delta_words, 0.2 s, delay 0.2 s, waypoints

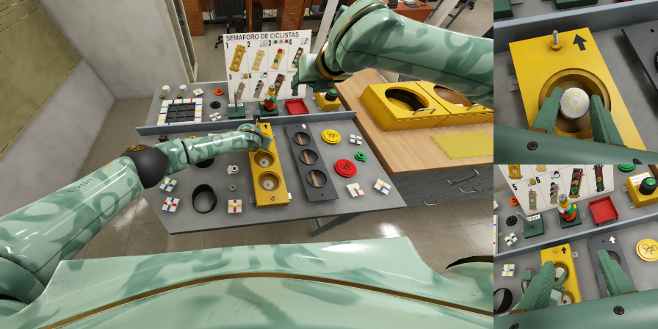R 164 268 433, -5 76 65, 100 1 8, 56. L 61 546 466, 26 75 61, 91 1 -41, 36. Base. Camera 586, 0 85 53, 100 0 0

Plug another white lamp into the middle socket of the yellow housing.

R near 1 L right 0 tipnear 1 open 7 B500500500
